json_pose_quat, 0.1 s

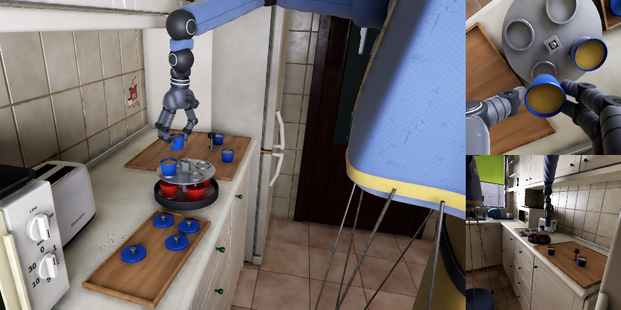R 731 -149 1088, 10 -4 -99, 37 93 0, 42, tips 0 -32 177, 15 33 178, -15 33 178. Base. Camera 156 759 1462, 35 -86 -38, -92 -39 4
{"arm": {"position": [0.731, -0.149, 1.088], "rotation": [0.053, 0.188, 0.981, -0.008], "gripper": 0.042, "thumb": [0.000, -0.032, 0.177], "index": [0.015, 0.033, 0.178], "middle": [-0.015, 0.033, 0.178]}, "base": [0.000, 0.000, 0.000]}

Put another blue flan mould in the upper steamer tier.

{"arm": {"position": [0.731, -0.148, 1.082], "rotation": [0.053, 0.187, 0.981, -0.008], "gripper": 0.028, "thumb": [0.000, -0.020, 0.173], "index": [0.015, 0.023, 0.176], "middle": [-0.015, 0.023, 0.176]}}
